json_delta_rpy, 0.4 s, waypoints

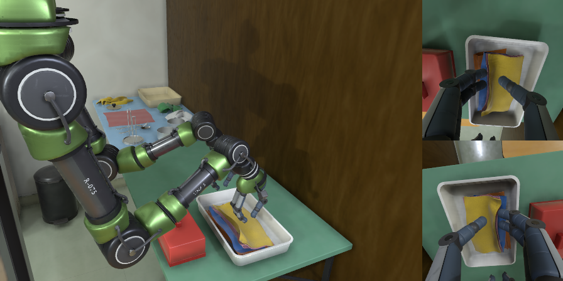R 565 -118 934, -1 0 -100, -100 0 1, 19, tips 0 -19 146, 12 18 147, -12 17 147. L 566 76 932, -1 0 -100, 100 0 -1, 19, tips 0 19 146, 12 -18 147, -12 -18 147. Base. Camera 129 -802 1523, 38 84 -40, 92 -40 3

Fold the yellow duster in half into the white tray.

{"right": {"position": {"x": -1.8, "y": 0.8, "z": 8.0}, "rotation": {"roll": 0.0, "pitch": -0.6, "yaw": 0.0}, "grip": 0.37, "thumb": {"thumb_x": 0.0, "thumb_y": -17.0, "thumb_z": 0.0}, "index": {"index_x": 0.0, "index_y": 17.0, "index_z": 0.0}, "middle": {"middle_x": 0.0, "middle_y": 17.0, "middle_z": 0.0}}, "left": {"position": {"x": -1.8, "y": 0.8, "z": 8.0}, "rotation": {"roll": 0.0, "pitch": -0.8, "yaw": 0.0}, "grip": 0.36, "thumb": {"thumb_x": 0.0, "thumb_y": 17.0, "thumb_z": 0.0}, "index": {"index_x": 0.0, "index_y": -16.0, "index_z": 0.0}, "middle": {"middle_x": 0.0, "middle_y": -17.0, "middle_z": 0.0}}, "base": {"forward": 0.0, "left": -0.7, "turn_left": 0.0}}
